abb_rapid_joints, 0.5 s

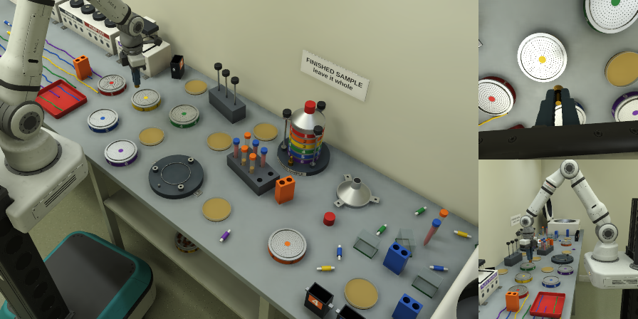R joints 6 27 118 3 38 26, 508 -37 137, -4 4 -100, -56 -83 -1, 8. Torso joints 531. Base. Camera -534 -1040 1203, 60 34 -72, 49 -87 0
MoveAbsJ [5.8,26.7,118.1,3.3,37.5,25.8], vmax, fine, tool0;
g_MoveTo 8.4;
Set_torso [530.8];
Set_base [0.0,0.0,0.0];

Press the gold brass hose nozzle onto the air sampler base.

MoveAbsJ [24.0,21.2,128.2,0.3,33.6,2.4], vmax, fine, tool0;
g_MoveTo 0.2;
